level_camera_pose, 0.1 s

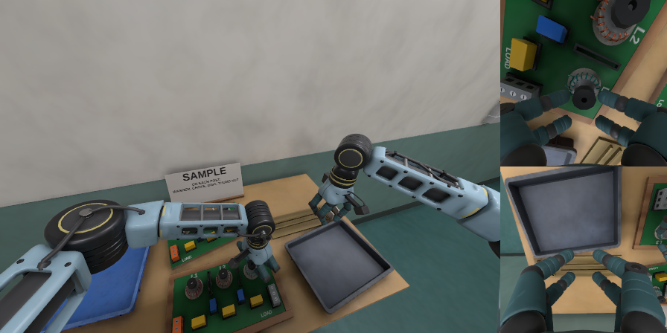R 230 413 324, 0 100 0, -96 0 -28, 24, tips 19 -20 131, 19 20 131, -19 20 131, -19 -21 131. L 19 553 247, 0 100 0, -63 0 77, 31, tips 19 24 109, 19 -23 109, -19 -23 109, -19 23 109. Base. Camera 589, 0 58 81, 100 0 0
R557603331500600500404500472024t500500500i500500500m500500500r500500500 L505638312500600500437500577031t500500500i500500500m500500500r500500500 B500500500

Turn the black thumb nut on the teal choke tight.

Rm500499500 L502638313500600500404500528028t500497500i500503500m500502500r500498500
